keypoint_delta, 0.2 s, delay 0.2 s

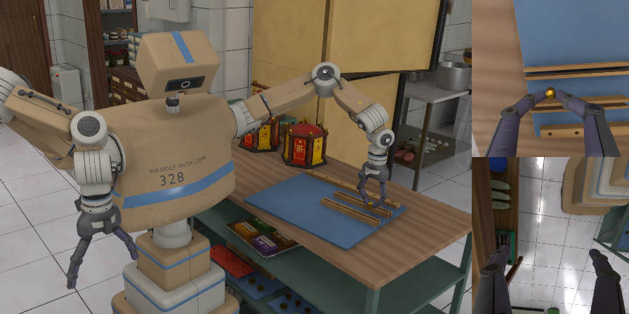R -274 601 827, 0 100 0, 73 0 68, 126, tips 0 -74 146, 0 74 147. L 457 723 1366, 0 100 0, -68 0 73, 12, tips 0 15 145, 0 -13 145. Base. Camera 790, 0 38 92, 100 -1 0

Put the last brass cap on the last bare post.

R500500500499500500499500500 L500400500507500491491500509t500494498i500510496 B500500500
